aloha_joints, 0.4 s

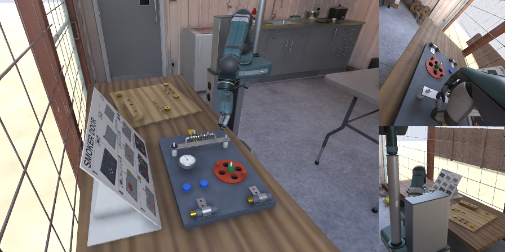R joints 36 52 62 28 -10, 665 -428 107, -6 -9 -99, 89 -46 -1, 10, tips 18 29 107, 18 64 108, 6 45 63. Torso joints 630. Base. Camera 1330 -804 581, -80 29 -53, 33 94 1
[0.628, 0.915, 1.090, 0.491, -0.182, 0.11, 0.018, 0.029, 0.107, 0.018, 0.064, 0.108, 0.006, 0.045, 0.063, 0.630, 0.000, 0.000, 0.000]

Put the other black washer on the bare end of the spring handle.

[0.593, 0.975, 1.022, 0.493, -0.174, 0.00, 0.018, 0.035, 0.104, 0.019, 0.056, 0.105, 0.006, 0.045, 0.063, 0.631, 0.000, 0.000, 0.000]
